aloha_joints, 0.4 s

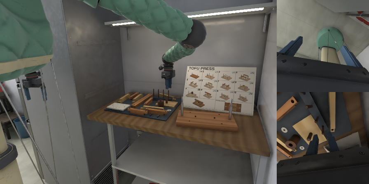R joints 52 51 -69 75 70 -75 -40, 832 -500 923, 0 0 -100, 88 -47 0, 26. L joints 24 61 -70 140 41 -86 74, 366 229 965, 0 0 -100, 0 -100 0, 110. Torso joints 945. Base. Camera -425 -631 1265, 92 27 -28, 26 -96 -5
[0.423, 1.071, -1.225, 2.439, 0.715, -1.505, 1.298, 1.00, 0.906, 0.894, -1.201, 1.301, 1.216, -1.303, -0.700, 0.24, 0.945, 0.000, 0.000, 0.000]

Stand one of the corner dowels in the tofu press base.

[0.423, 1.071, -1.225, 2.438, 0.715, -1.505, 1.298, 1.00, 0.874, 0.862, -1.200, 1.244, 1.208, -1.256, -0.725, 0.24, 0.945, 0.000, 0.000, 0.000]
